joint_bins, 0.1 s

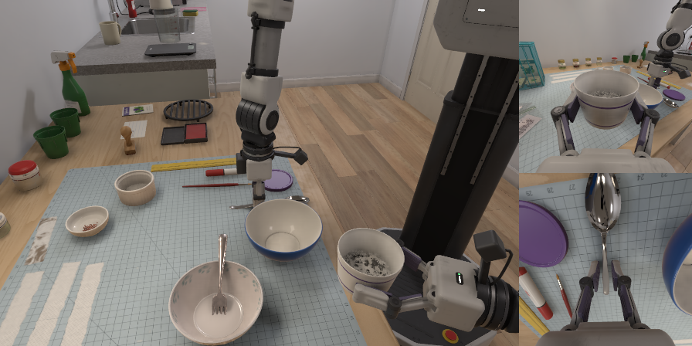R joints 101 15 89 -13 -12 -133, 532 -356 17, 0 0 -100, 76 65 1, 20. L joints 78 -9 43 109 -75 32, 688 -61 148, 26 -97 0, -97 -26 0, 76. Torso joints 785. Camera 1016 3 514, -66 -49 -57, -59 81 -1

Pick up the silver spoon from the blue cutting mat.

129 131 132 157 134 96 52 128 128 128 128 128 128 173 128
